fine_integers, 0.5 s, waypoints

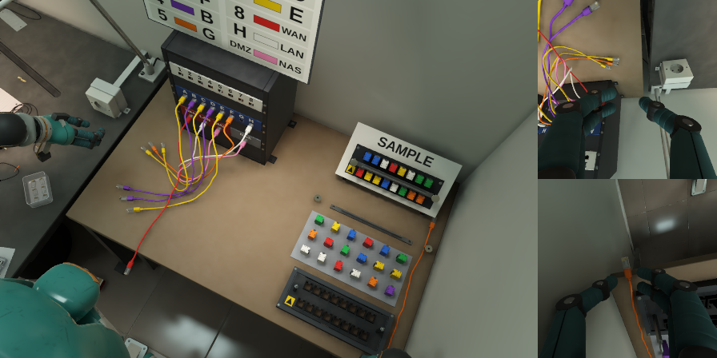R 315 -636 52, -1 -10 -99, 19 98 -10, 26, tips 0 -22 145, 12 21 146, -12 21 146. L 502 253 196, 62 -12 -78, 19 98 1, 31, tips 0 25 146, 12 -23 147, -12 -23 146. Base. Camera 162 -394 1171, 40 17 -90, 46 -89 3
31547,-63594,5177,2940,31194,-1613,2575,0,-2207,14546,1152,2078,14649,-1152,2077,14636,50219,25277,19648,2441,24505,-753,3099,0,2484,14559,1152,-2307,14651,-1152,-2344,14649,0,0,0

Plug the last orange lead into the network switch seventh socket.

31521,-63957,4823,920,31342,-1583,2578,0,-2167,14559,1151,2043,14658,-1152,2064,14641,50198,25280,19634,2440,24506,-751,3122,0,2480,14565,1152,-2368,14637,-1152,-2277,14626,7,0,0
